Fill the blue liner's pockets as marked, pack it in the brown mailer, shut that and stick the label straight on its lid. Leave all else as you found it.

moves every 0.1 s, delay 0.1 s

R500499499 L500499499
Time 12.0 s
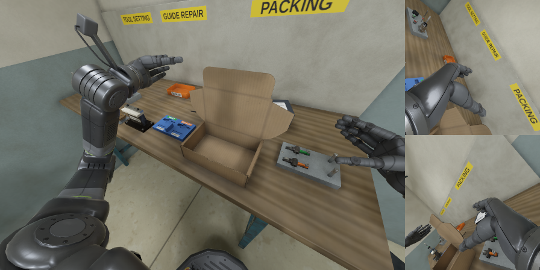C544 R573562297416496554554475581096t515488623i521606624m504606625r487607622l472604602e585621193 L471528359585503553553484416096t515512623i521394624m504394625r487393622l472396602e402588307 E529535

R500496498 L500496498e504501501
R500490498e505488496 L499490497e512500502
R499482498501500500500e506478493 L499482497501500500500e517496501
R499476497e506471493 L499475497e519490500
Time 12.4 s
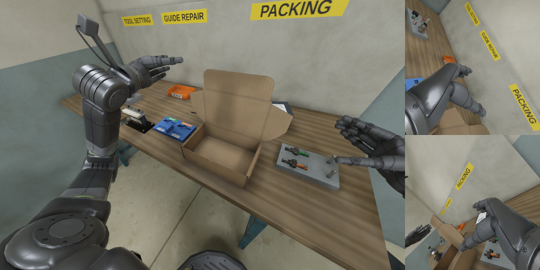C543 R574562299416496554554475581096t515488623i521606624m504606625r487607622l472604602e588620193 L472527360585503553552485416096t515512623i521394624m504394625r487393622l472396602e407591309 E529535

R500472497e506468494 L500471497e520484501
R500472498e505469496 L500472498e519482501
R501475500e502471497 L501475499e515483498
R500477500e501472497 L500477500e513483496
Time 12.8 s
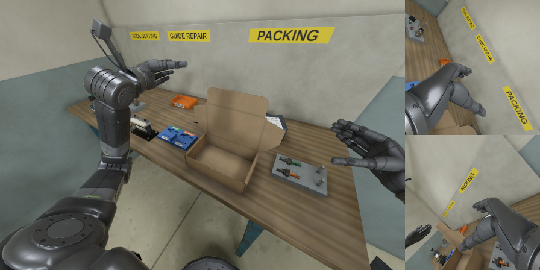C541 R577562304416495555554474580096t515488623i521606624m504606625r487607622l472604602e592619196 L475528366585503552552485416096t515512623i521394624m504394625r487393622l472396602e418595315 E529535

R500478499e500473496 L500478499e512484496
R500479499e500474497 L500478499e512484495
R500480499e499475497 L501479499e511484495
R501479500e499475497 L501478500e512483496
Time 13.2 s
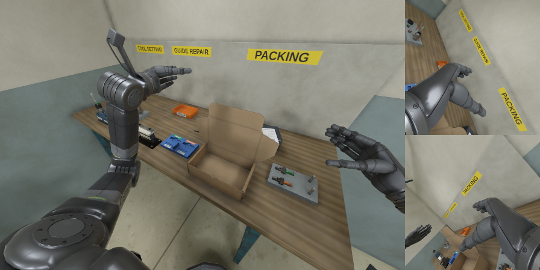C539 R580564308417495555554474580096t515488623i521606624m504606625r487607622l472604602e595619199 L478530370585503552552485416096t515512623i521394624m504394625r487393622l472396602e426599318 E529535

R500479500e500475498 L501479500e513483496
R500480500e500475498 L500480500e513484495
R500481500e500476497 L500480500e515485496
R501481499e499476497 L501481500e518485496
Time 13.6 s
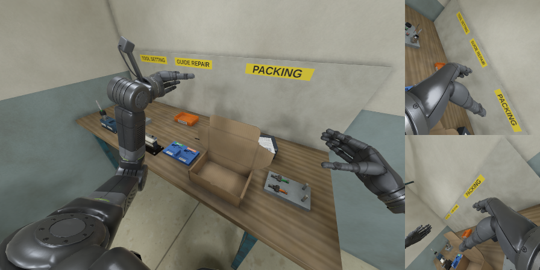C537 R582566312417495555554475580096t515488623i521606624m504606625r487607622l472604602e597619202 L481531374585503552552485416096t515512623i521394624m504394625r487393622l472396602e433602320 E529535

R501486499e497479496 L501486500e518489492
Re498487497 L501494500499500500500e517496494
R499498500 L500498500e512500498
Le506501501
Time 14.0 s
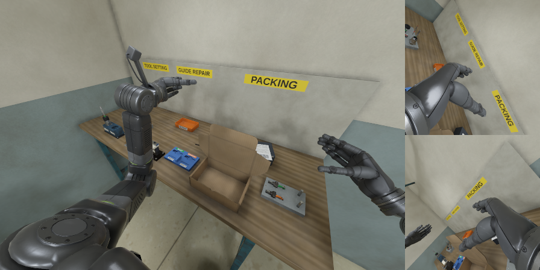C536 R584570314417495555554475580096t515488623i521606624m504606625r487607622l472604602e597619202 L482535376585504552552484416096t515512623i521394624m504394625r487393622l472396602e441606319 E529535

hold
R500498499
hold
Lm500503500
Li498500500m500520498r500513502l500503502
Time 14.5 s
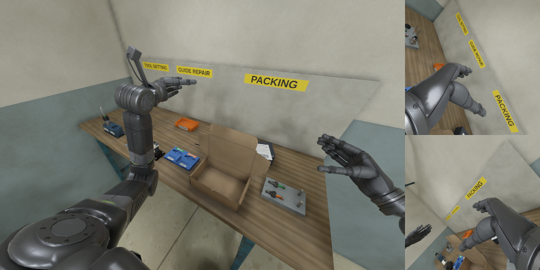C536 R584569314417495555554475580096t515488623i521606624m504606625r487607622l472604602e597619202 L482534376585504552552484416096t515512623i521394624m504394625r487393622l472396602e441606319 E529535

Li496500500m500547483r501546492l502524507
Li495500500m502555459r502561468l506556494
Lm502539454r502549450l507561465
Li498500500m502515468r502521458l504538454
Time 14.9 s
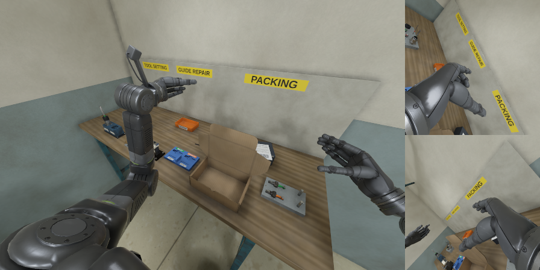C536 R584569314417495555554475580096t515488623i521606624m504606625r487607622l472604602e597619202 L482534376585504552552484416073t515512623i516395624m506453588r489456592l477452596e441606319 E529535

Ll501509465
Lm500501496l500500488
Lr500500495l501499495
Rm500497500 Lm500500499r500500498
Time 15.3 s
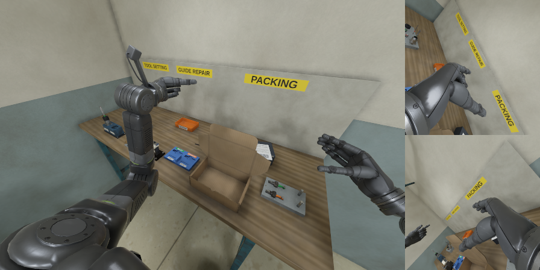C536 R584569314417495555554475580096t515488623i521606624m504606625r487607622l472604602e597619202 L482534376585504552552484416072t515512623i515395624m506457575r490460570l479462562e441606319 E529535

Ri498500500m500480498r500487501l500497502 Lr500500498
Ri496500500m500453483r500460494l502476507 Lr500500498
Ri495500500m502444459r502439468l506444494
Rm503461454r503449451l507439465
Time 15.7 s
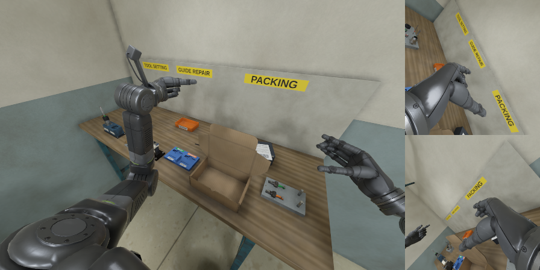C536 R584569314417495555554475580079t515488623i517606624m504559607r487564613l474576609e597619202 L482534376585504552552484416072t515512623i515395624m506456574r490460567l479461560e441606319 E529535

Ri498500500m502485467r502475457l504462454
Rr501495478l501491465
Rl500501488
Rr500501495l501501495
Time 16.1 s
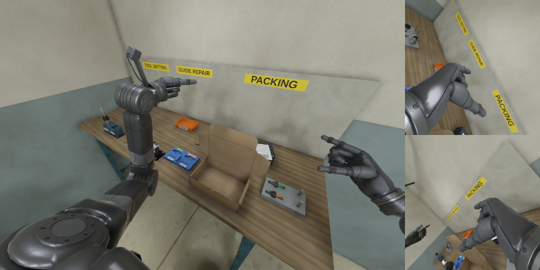C536 R584569314417495555554475580072t515488623i516605624m506544575r490539571l478539562e597619202 L482534376585504552552484416072t515512623i515395624m506456574r490460566l479461560e441606319 E529535

Rr500501495 B494498497
Rr500501497 B481493492
R499498496500500500500r500500499 B468487486
R499496491 B461485483
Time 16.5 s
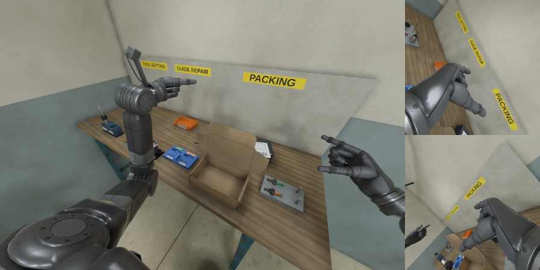C537 R583569312417496555554475580072t515488623i515606624m506544574r490540567l479539560e597619202 L482535375585504552552484416072t515512623i515394624m506456574r490460566l479461560e441606319 E529535

B463486484
B475490489
hold
hold
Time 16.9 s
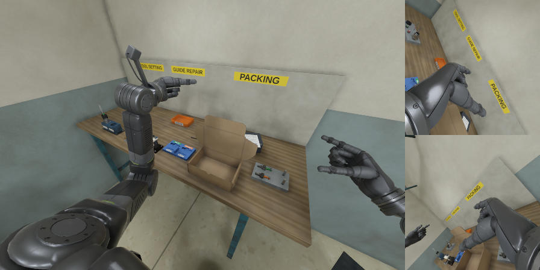C536 R584569314417496555554475580072t515488623i515606624m506544574r490540567l479539560e598619204 L482534377585503552552485416072t515512623i515394624m506456574r490460566l479461560e442606321 E529535

hold
hold
hold
hold
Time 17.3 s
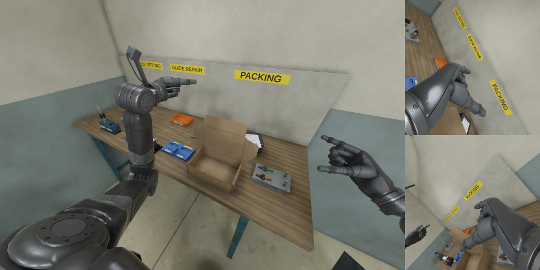C536 R583569313417495555554475580072t515488623i515606624m506544574r490540567l479539560e597619202 L482534376585503552552484416072t515512623i515394624m506456574r490460566l479461560e441606319 E529535

hold
R500500502
hold
hold
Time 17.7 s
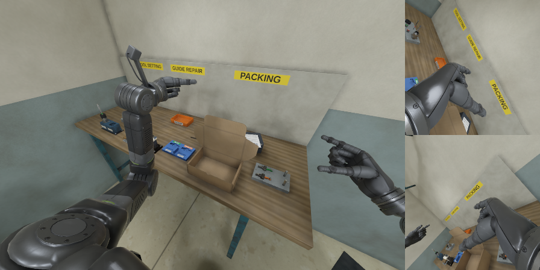C536 R584569314417496555554475580072t515488623i515606624m506544574r490540567l479539560e597619202 L482534376585504552552484416072t515512623i515394624m506456574r490460566l479461560e441606319 E529535

hold
E487506
E464516
E443525
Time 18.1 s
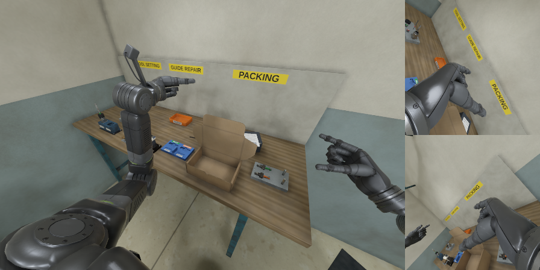C538 R576568321413496548548475584072t515488623i515606624m506544574r490540567l479539560e599618211 L470533375581504558558484420072t515512623i515394624m506456574r490460566l479461560e434605315 E525537

E439527
E455520
hold
hold
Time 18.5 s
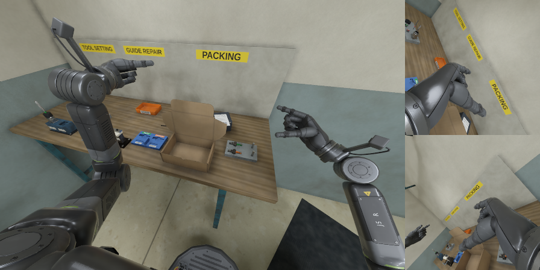C543 R557566335405496532532475591072t515488623i515606624m506544574r490540567l479539560e599616230 L443531369569504572572484432072t515512623i515394624m506456574r490460566l479461560e418603304 E515542

hold
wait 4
R500498499500500501500
R501496498499500504500
R503494496498499507500
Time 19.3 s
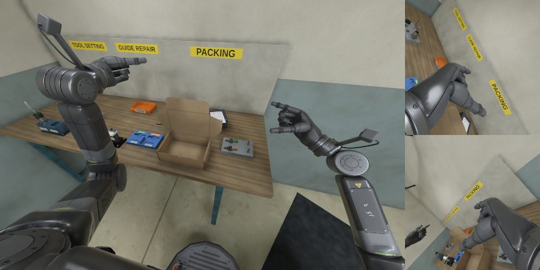C543 R556565335405493531532476592072t515488623i515606624m506544574r490540567l479539560e599616231 L442531368568504573572484433072t515512623i515394624m506456574r490460566l479461560e418603303 E514542

R505491494496498511500e502500494
R507488492495498516500e504499492
R509486491494497520500e504500491
R512485490493496523500e503501490
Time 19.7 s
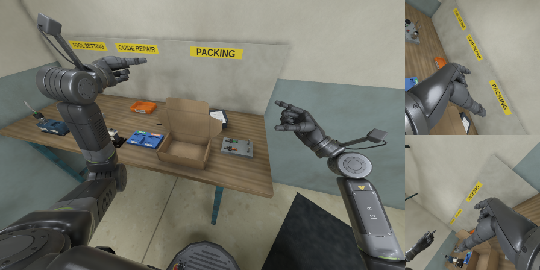C543 R559561333407479529533487594072t515488623i515606624m506544574r490540567l479539560e600616228 L442531368568504573572484433072t515512623i515394624m506456574r490460566l479461560e418603303 E514542

R515482489491495527500
R518481488490494531500
R521482488489493534500e503500485
R524483487488492537500
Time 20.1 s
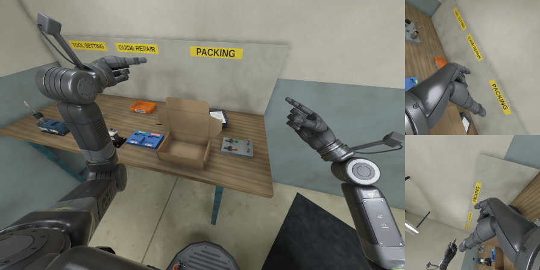C543 R566553328420446527526511596072t515488623i515606624m506544574r490540567l479539560e601616223 L442531368568504573572484433072t515512623i515394624m506456574r490460566l479461560e418603303 E514542

R527484487487491540500
R529487488487489543500
R531491489487488546500
R532496490486487547500
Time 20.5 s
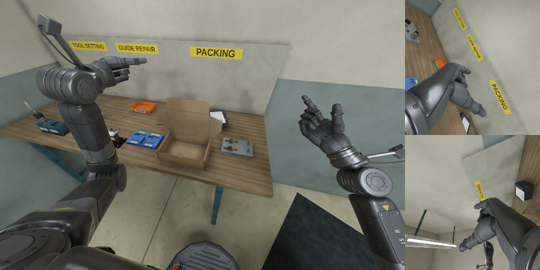C543 R579546323459414531497536593072t515488623i515606624m506544574r490540567l479539560e603615215 L442531368568504573572484433072t515512623i515394624m506456574r490460566l479461560e418603303 E514542

R532501491485485549500
R531507492486485552500
R528513493486485554500
R524519494485485554500e504495480
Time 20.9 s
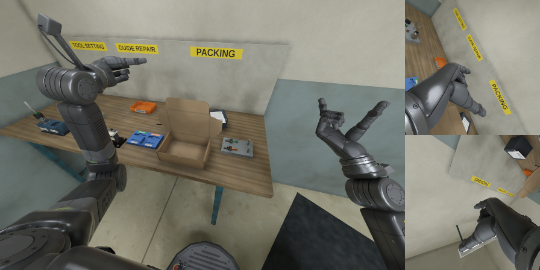C543 R594548320518413547451534581072t515488623i515606624m506544574r490540567l479539560e604614207 L442531368568504573572484433072t515512623i515394624m506456574r490460566l479461560e418603303 E514542

R519524494485485555500e507492480
R515528494485486557500e506491481
R511532493485487558500e505491481
R506535492485489559500e505490482
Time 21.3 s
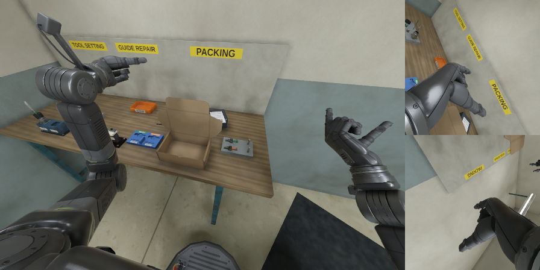C543 R604560318560459569423494563072t515488623i515606624m506544574r490540567l479539560e607610198 L442531368568504573572484433072t515512623i515394624m506456574r490460566l479461560e418603303 E514542

R499537491484491559500e506489483
R493537488483492559500e506488484
R489535486482495556500e506487485
R490530484482498551500e507487487
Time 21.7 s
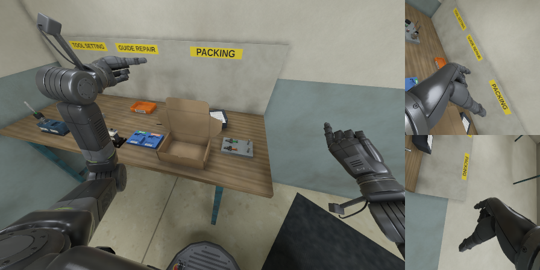C543 R603578314555528578441447561072t515488623i515606624m506544574r490540567l479539560e609605191 L442531368568504573572484433072t515512623i515394624m506456574r490460566l479461560e418603303 E514542

R496521484484500543500
R501514485485502536500
R502508486487502531500
R500505486488502527500
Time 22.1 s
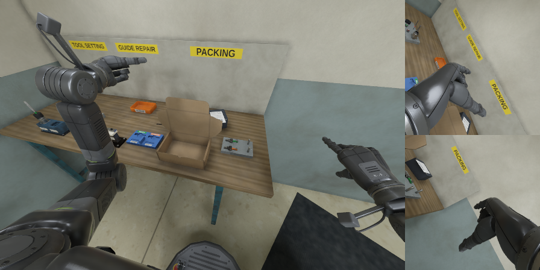C543 R600588307526569567478436574072t515488623i515606624m506544574r490540567l479539560e612599187 L442531368568504573572484433072t515512623i515394624m506456574r490460566l479461560e418603303 E514542

R498503487488502525500
R495501487489502522500
R494500488490502520500e504490496
R493499489491501518500e505489495
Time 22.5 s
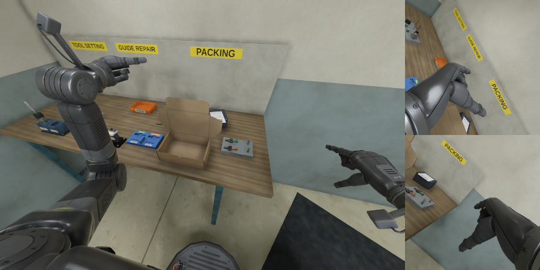C543 R598590301500583555502445583072t515488623i515606624m506544574r490540567l479539560e614595185 L442531368568504573572484433072t515512623i515394624m506456574r490460566l479461560e417603303 E514542

R494498490492501515500e505490496
R494498492493501512500e504493497
R495497493495500510500e502494498
R496497495496500507500
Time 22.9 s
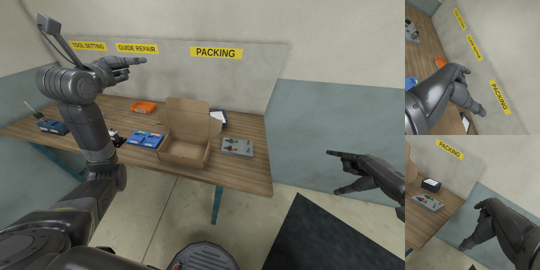C543 R594590297482587546514455588072t515488623i515606624m506544574r490540567l479539560e615592183 L442531368568504573572484433072t515512623i515394624m506456574r490460566l479461560e417603303 E514542

R497498497497500505500
hold
R499499500
hold
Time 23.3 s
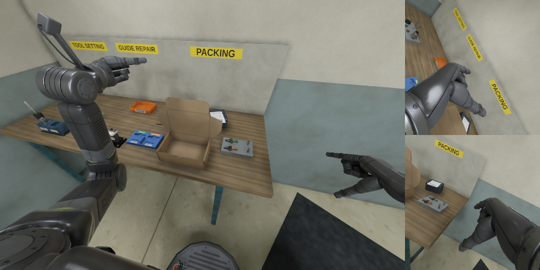C543 R593589295477587544516459590072t515488623i515606624m506544574r490540567l479539560e616591183 L442531368568504573572484433072t515512623i515394624m506456574r490460566l479461560e417603303 E514542

hold
Rt500501500i500499500 L507505498500502504500t500499500i500501500
Rt500506502i500494502 L517512495500504508500t500494502i500506502
Rt500512501i500489501 L527519491500506512500t500489501i500511501
Rt500515501i500485501 L533523489500507515500t500486500i500515498
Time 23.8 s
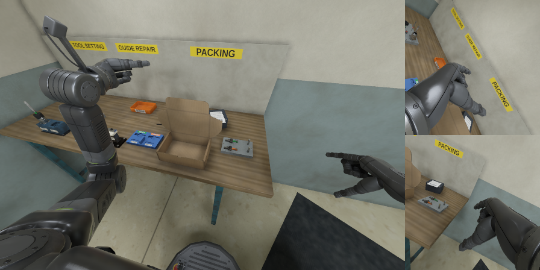C543 R593589295477587544516459590067t515491624i516602625m506544574r490540567l479539560e616591183 L446534367571509570571490430067t515509624i516398625m506456574r490460566l479461560e417605301 E514542

Ri500488500 L538526487500508517500t500489498i500512496
Rt500510500i500490500 L540527487500509518500t500491493i500510489
Rt500512500i500488500 L541528487500509519500t500489487i500511485e494506491
Rt500513500i500489500 L540528487500509519500t501489485i501511487
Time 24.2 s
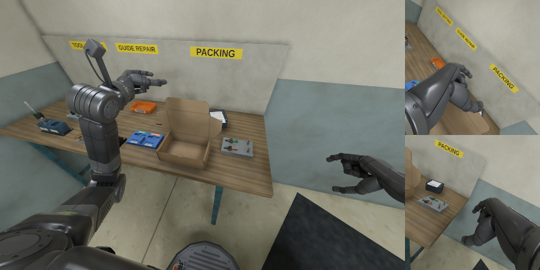C543 R593589295477587544516459590043t515507625i516585626m506544574r490540567l479539560e616591183 L463546361574526562563507422042t515493620i516417618m506456574r490460566l479461560e416609297 E514542

Rt500510500i500489500 L541528487500510519500t501489488i501510493
Rt500509500i500495500 L541528488500510518500t500492496i500501500
Rt500507500i500495500 L541527488500509518500t499495498i500502499m500500499r500499499l500499499
Rt500503500i500496500 L541527489500509518500t500499499i500503499m501500500l500499500
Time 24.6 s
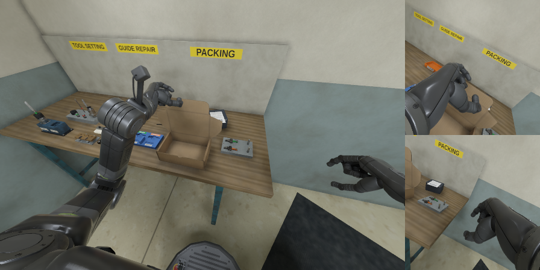C543 R593590295477587544516459590023t515521625i516573626m506544574r490540567l479539560e616591183 L482560354571548552546525415024t516480607i516426608m506456574r490460566l479461560e417610296 E514542

Rt500501499 L541527489500509518500t501498499i501504499m500500501e509497508
Rt500508498i500490498m500500498r500500498l500501498 L540527490500509518500m500500501
Rt500501500i499500500m499500500r500500499l500501500 L540526491500509518500t500497500l500501500
Rm500500501 L540526492500508517500t500497499i501505499m500500498l500500499
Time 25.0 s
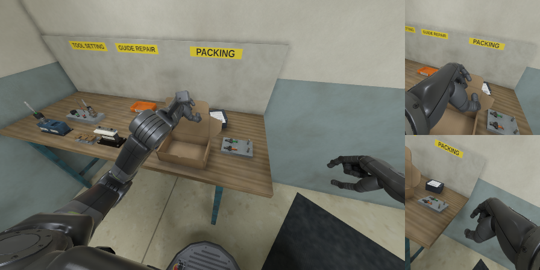C543 R593589295477587544516459590014t515526624i516566625m506544573r490540566l479539559e616591183 L497571349563563545529534411020t517478606i517430607m506456575r490459566l479460560e422609300 E514542

Rm500500501r500500501l500500501 L539526493500508516500t500499500i500501500m500500499l500501500
L540526493500509517500t500498499i500503499
L540527493500509517500t500500501i499498501m500500501r500500501e524494510
L540526493500508517500e526493510
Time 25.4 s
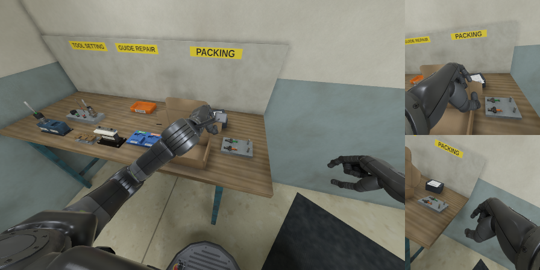C543 R593589295477587544516459590019t515523625i515570626m506544574r490540566l479539560e615591183 L515584344549579538506540409016t517475606i517432607m506456574r490459566l478461560e432608303 E514542

L540527493500508517500e528493509
L539526492500508517500t500501500i500499500e530494507
L537525492500508516500e530494505
R499499500 L534522493500507514500e529493504
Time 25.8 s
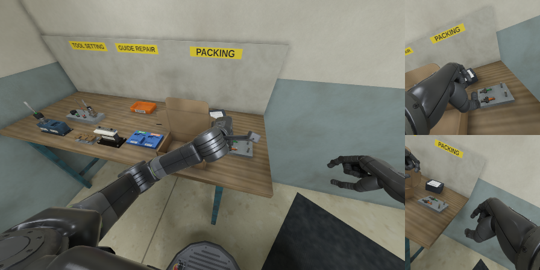C543 R593589295477587544516459590019t515523625i515570626m506544574r490540566l479539560e615591183 L529595341534588534488540409018t517476607i517430608m506456574r490459566l478461560e444605306 E514542

L527517495500506511500
L518512497500504508500
L508506498
hold
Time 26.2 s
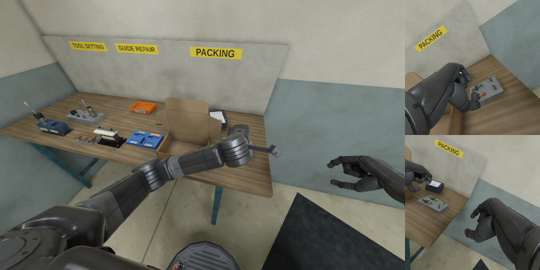C543 R593590295477587544516459590019t515523625i515570626m506544574r490540566l479539560e615591183 L539602339523592532476538411018t517476607i517430608m506456574r490459566l478461560e451604306 E514542

L499499500
hold
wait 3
R498499500 L498499501
hold
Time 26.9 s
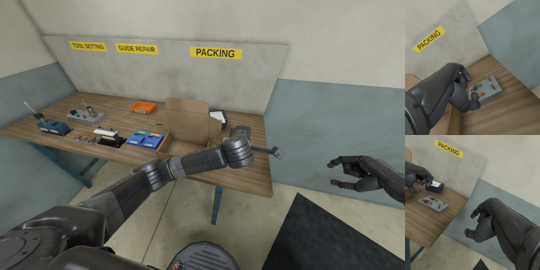C543 R593590295477587544516459590019t515523625i515570626m506544574r490540566l479539560e615591183 L539602339523592532476538411018t517476607i517430608m506456574r490459566l478461560e451604306 E514542

hold
L499499500
hold
L498503503499500502500
L497510509497500504500
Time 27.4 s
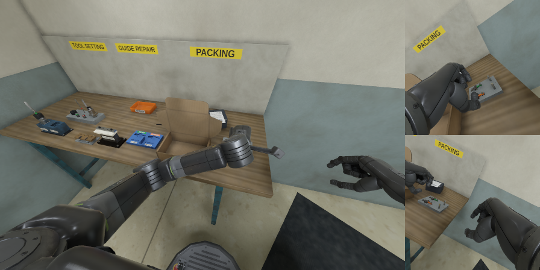C543 R593590295477587544516459590019t515523625i515570626m506544574r490540566l479539560e615591183 L539602339522592532475537410018t517476607i517430608m506456574r490459566l478461560e451604306 E514542

L494520517494499507500
R499499501 L492528523492498510500
L491534527491498512500
L490537529491498512500e504493505
